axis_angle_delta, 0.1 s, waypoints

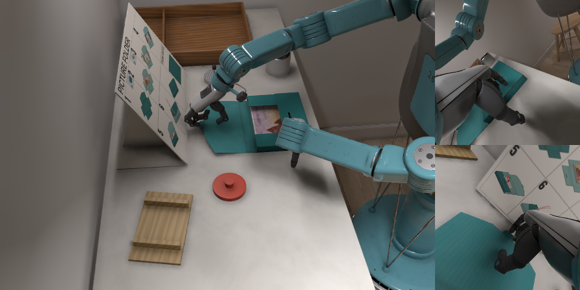R 688 -264 13, -12 3 -99, 97 -23 -12, 30, tips 16 15 107, 16 77 107, 6 44 74. L 499 -84 29, -7 -14 -99, 44 88 -16, 55, tips 15 0 125, 15 -95 125, 6 -44 74. Base. Camera 955 696 931, -21 -68 -71, -95 31 -2

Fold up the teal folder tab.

right position: 0.4 0.1 -0.1; rotation: 0.28 0.95 0.13 2.4; gripper: 2.9; thumb: 0.0 0.0 0.0; index: 0.0 -0.3 0.0; middle: 0.0 0.0 0.1
left position: -0.1 0.0 -0.5; rotation: 0.93 -0.31 -0.19 2.0; gripper: 5.3; thumb: 0.0 0.1 -0.1; index: 0.0 0.2 0.0; middle: 0.0 0.0 0.0
base: 0.0 0.0 0.0
